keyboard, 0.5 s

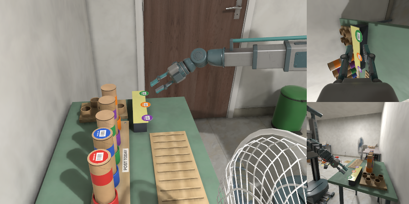R 11 510 986, -82 56 -8, 56 83 5, 30. Base. Camera 599, 0 51 86, 100 0 0

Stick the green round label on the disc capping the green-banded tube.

> a2 f5 w5 j1
